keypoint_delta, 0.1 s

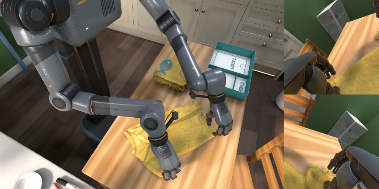R 89 684 188, 0 100 0, 44 0 -90, 28, tips 17 25 123, 26 69 124, 6 69 124, -15 69 121. L 292 689 337, 1 100 -1, -43 2 90, 28, tips 17 -24 123, 26 -69 124, 6 -69 124, -15 -69 121. Base. Camera 1541, -1 80 60, 100 1 0

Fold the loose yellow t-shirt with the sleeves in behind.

R501507498502500496498500504t500500500i500499500m500500500r500500500 L500506501498500504502500496t500500500i500499500m500500500r500500500 B500500500
